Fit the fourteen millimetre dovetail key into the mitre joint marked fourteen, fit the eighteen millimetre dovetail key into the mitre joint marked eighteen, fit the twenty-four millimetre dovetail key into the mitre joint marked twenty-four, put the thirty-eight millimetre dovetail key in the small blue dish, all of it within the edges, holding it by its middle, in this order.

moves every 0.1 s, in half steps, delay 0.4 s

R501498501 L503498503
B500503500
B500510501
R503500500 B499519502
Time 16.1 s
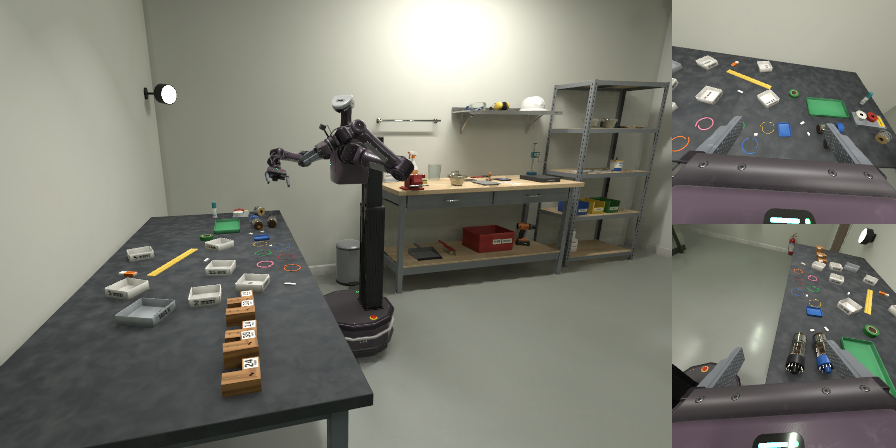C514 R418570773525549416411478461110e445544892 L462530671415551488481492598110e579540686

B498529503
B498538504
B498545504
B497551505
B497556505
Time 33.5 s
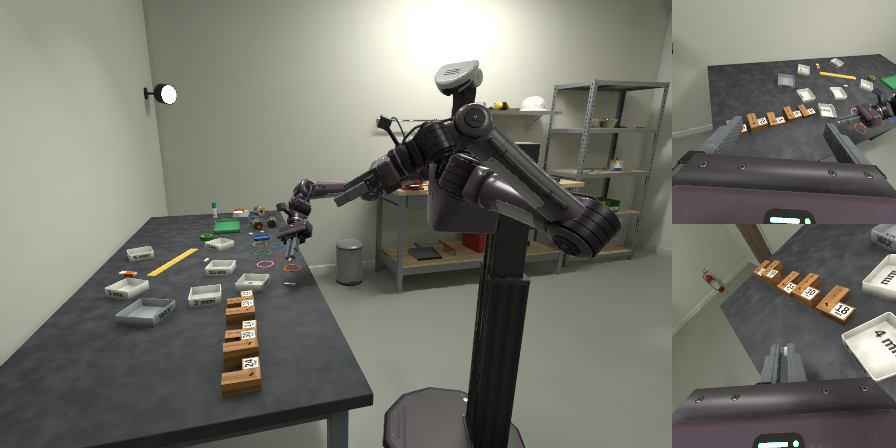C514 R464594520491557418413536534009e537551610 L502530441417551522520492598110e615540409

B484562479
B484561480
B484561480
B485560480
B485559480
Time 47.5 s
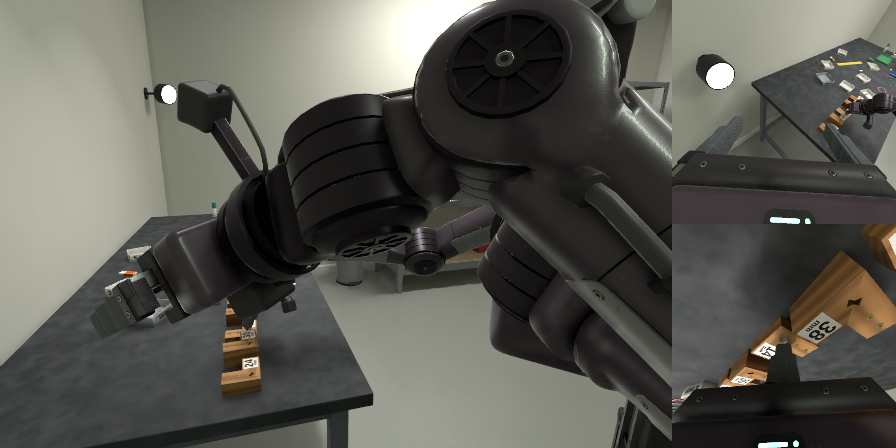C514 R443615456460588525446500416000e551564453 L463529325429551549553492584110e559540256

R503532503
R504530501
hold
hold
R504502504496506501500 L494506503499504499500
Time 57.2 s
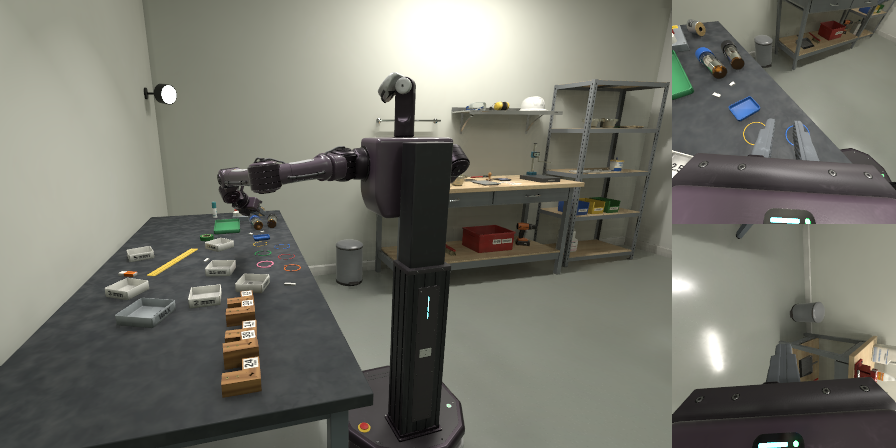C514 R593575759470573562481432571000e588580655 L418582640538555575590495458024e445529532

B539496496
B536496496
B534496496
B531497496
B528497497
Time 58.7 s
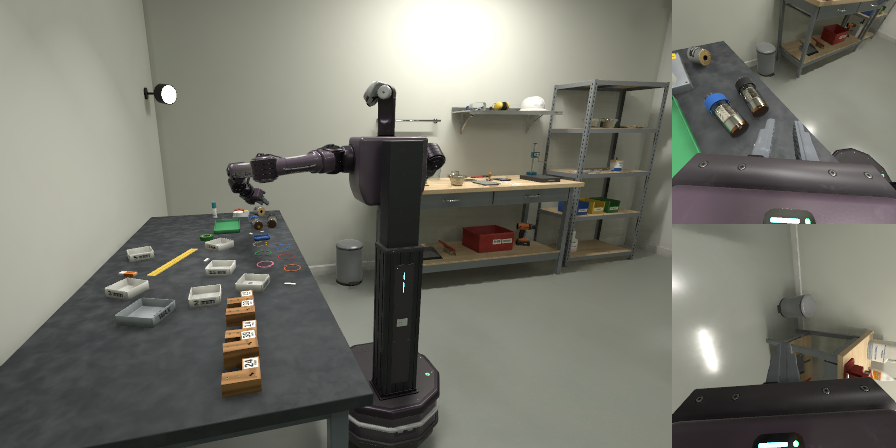C514 R592575805473573563484432572000e582580701 L412582694541555573589495454024e435529584

L496500501500506500500
L490502507503514500500
L484506513503522500500
L477508514503528500500
L470510515506530500500
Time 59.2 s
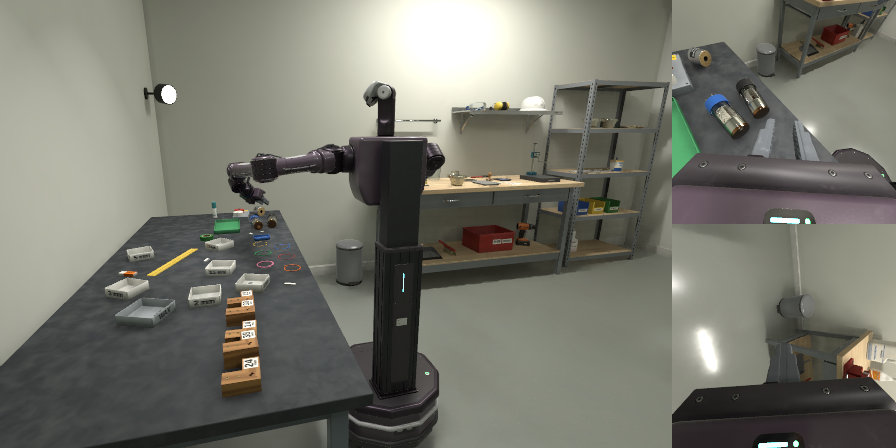C514 R591575805473573563484432571000e582580702 L412582694542555573588495453024e434529585

L470512518507528499500
L483512517506522497500
L491504511504516499500e483498585
L494498508503512500500e490486569
L490494510504512501500e494474562
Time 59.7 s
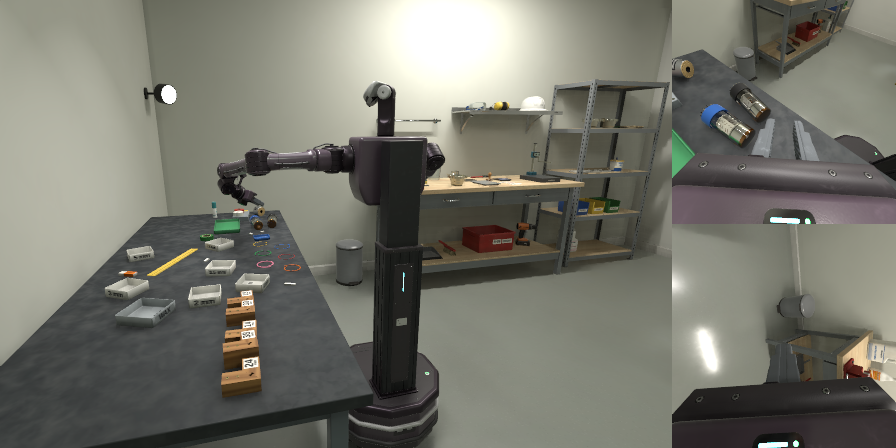C514 R591575806473573563484432572000e582580702 L404585698559551562574497432024e424525607

L487498504504512501500e496470547
L487500499503512500500e500478542
L489500497501512499500e501488544
L496502499501508499500
hold
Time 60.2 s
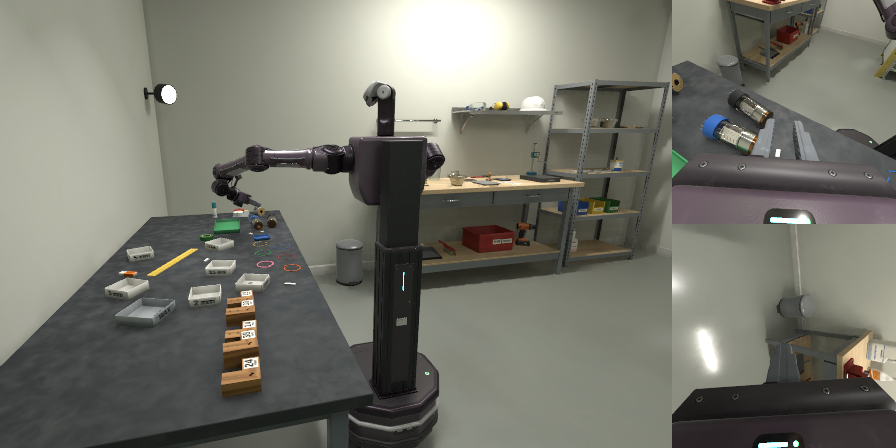C514 R592575806473573563484432572000e582580702 L401586702567548556564500423024e421521624

hold
hold
hold
hold
L506498497
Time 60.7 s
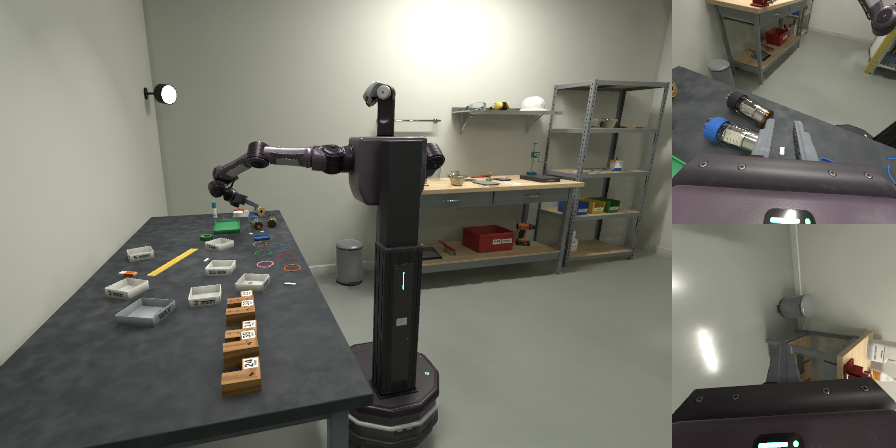C514 R591575806473573563484432572000e582580702 L399587702571547553559500420024e421519629

hold
hold
hold
L504512504
L506532514
L506556523499502501500
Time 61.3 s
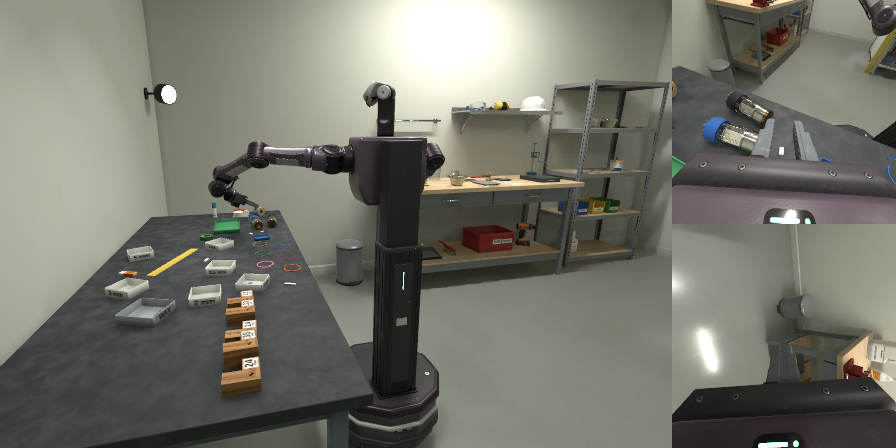C514 R591575806473573563484432572000e582580702 L399587702571547553560500420024e421519629

L506570528e501546527
L506578528e504556530
L506576523
L506564511500500500500
L504546504
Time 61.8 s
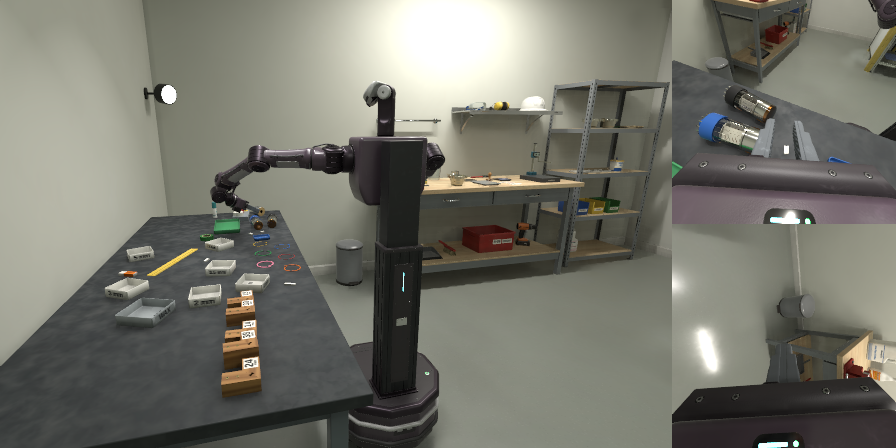C514 R591575806473573563484432572000e582580702 L400598707572547551558500419024e421526633

L506536500
hold
hold
hold
hold
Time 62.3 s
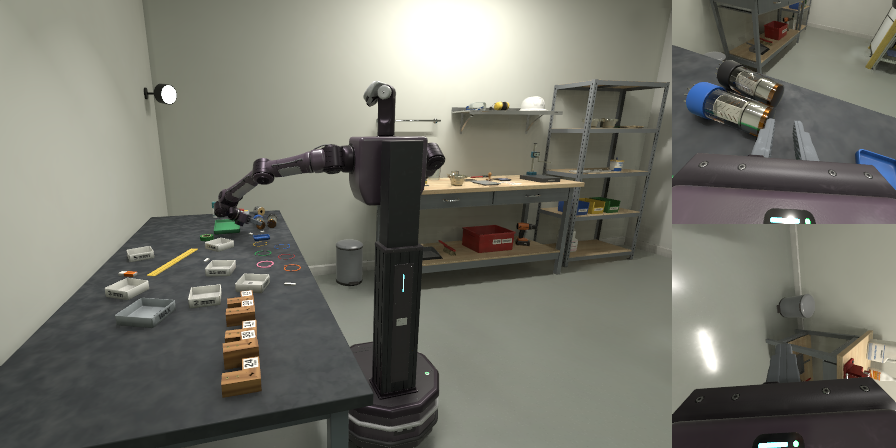C514 R591575806473573563484432572000e582580702 L401614710572547551558499419024e424538640

hold
L493498530501500501500
L486500557
L494500542
L503498514
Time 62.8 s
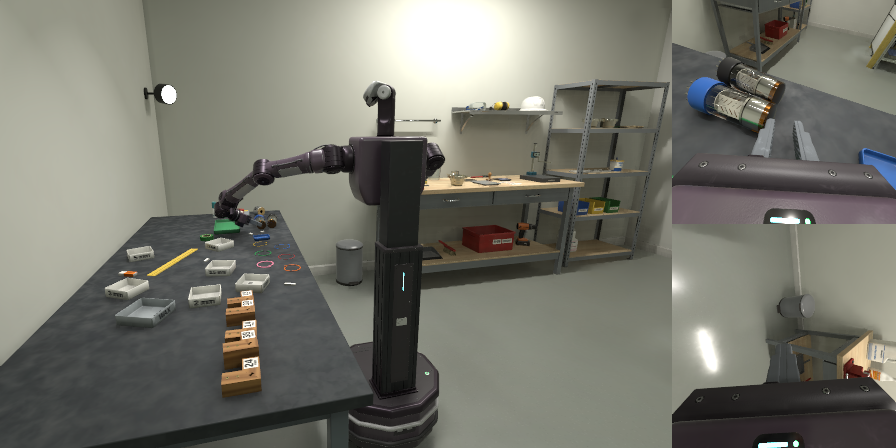C514 R591575806473573563484432571000e582580702 L401614711572547551558499419024e423538640

hold
hold
hold
hold
hold
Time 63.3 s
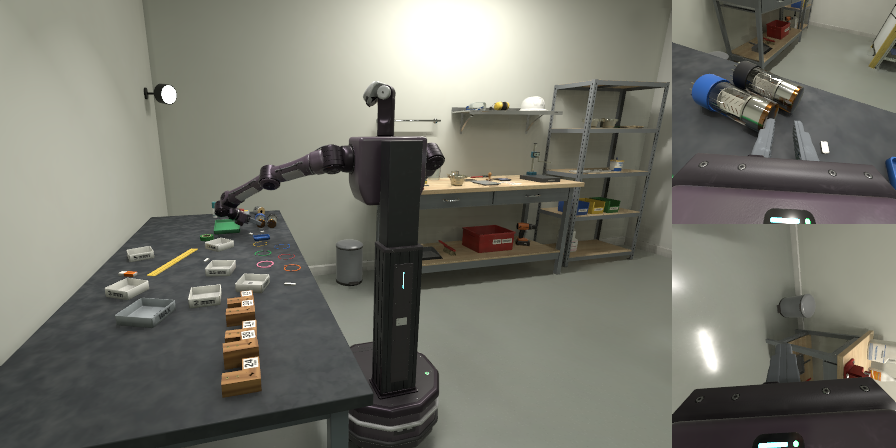C514 R591575806473573563484432572000e582580702 L398614719572547551558500419024e428545651

L507496499
hold
hold
hold
hold
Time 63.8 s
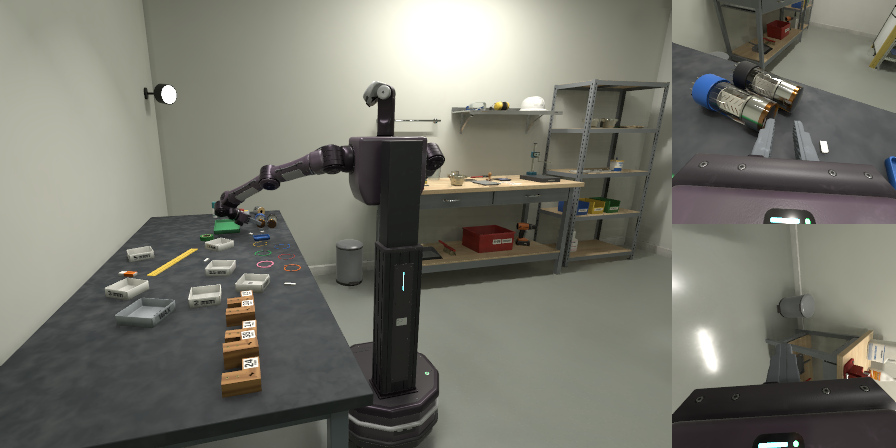C514 R591575806473573563484432572000e582580702 L398614719572547551558500419024e428545651

L506492497493496501500
L504488496484492504500
L503482492476486507500
L504478490470482507500
L506474489469482508500
L506472489469480508510
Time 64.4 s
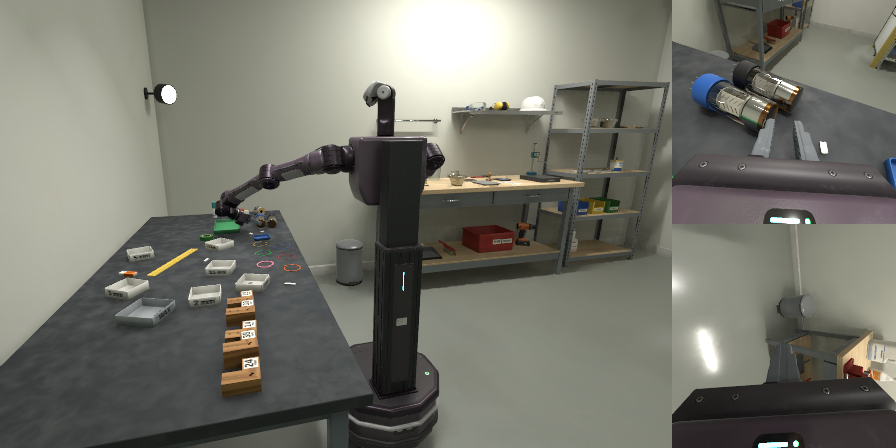C514 R591575806473573563484432572000e582580702 L398614719570550551560497420024e426540648

L506470492470478510500
L507470493470478510520e499470487
L507470493470478510500e499482493
L507470496472478511529e501488493
L508468500473476513500
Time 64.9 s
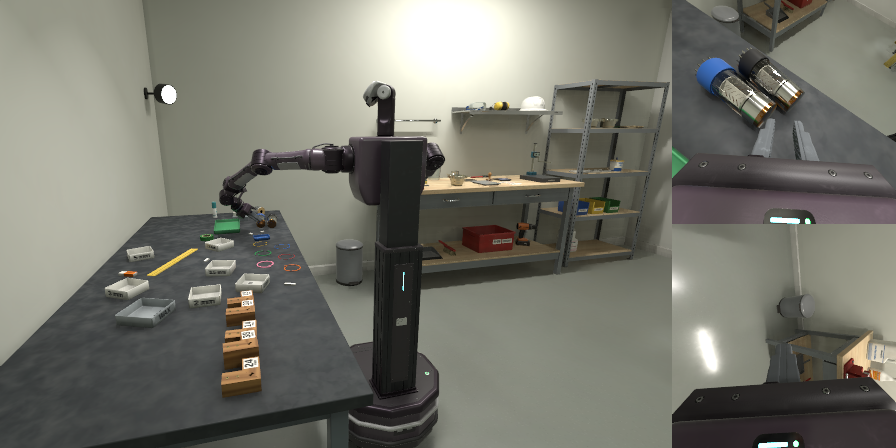C514 R591575806473573563484432572000e582580702 L399608717557568546574482435024e422524639

L510468501474474511514
L508474503474474511500
L508478503477474511500
L508484503483478511500
L507488501489484508500
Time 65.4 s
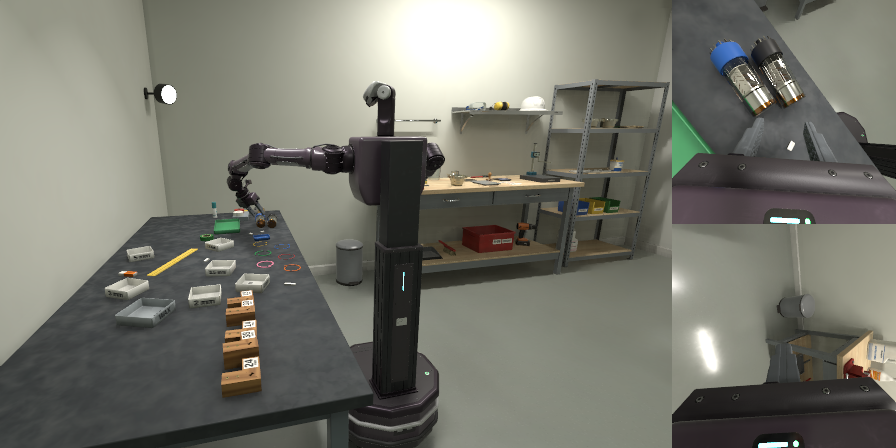C514 R591575806473573563484432572000e582580702 L400600716539584537588477459060e421520633

L503492500493492504500
hold
hold
L504498499
B501500500
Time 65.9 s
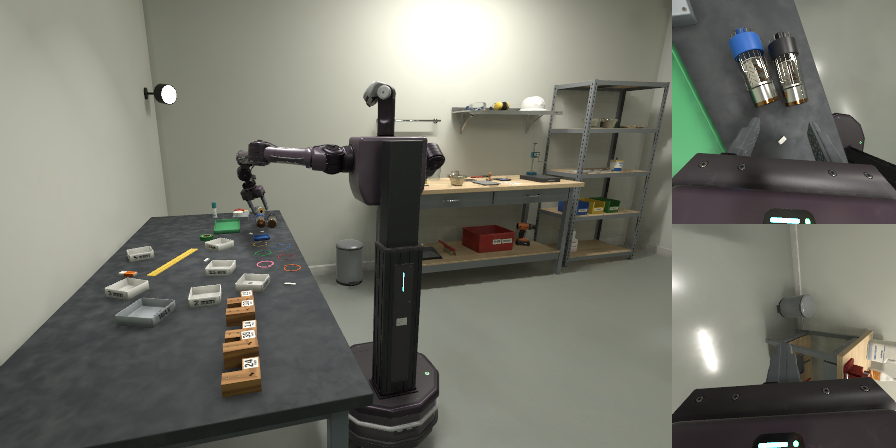C514 R591575806473573563484432572000e582580702 L401596717525592529596480482064e421518633

B506500500
B515499500
B525498500
B534498500
B540498499
